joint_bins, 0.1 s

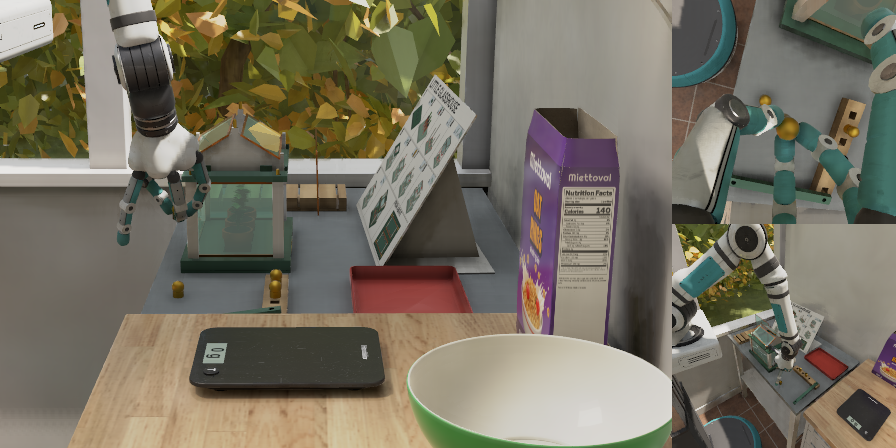R joints 29 45 120 45 31 -42, 445 -113 141, 7 37 -92, 88 -46 -12, 12, tips 0 -14 145, 89 -29 145, 10 13 145, -7 10 144, -89 -29 145. Torso joints 912. Base. Camera 808 -1714 594, -7 96 -28, 100 8 1

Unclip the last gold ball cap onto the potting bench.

133 139 122 139 124 122 0 128 128 128 128 128 128 128 128 128 128 128 128 128 128 128 128 128 128 128
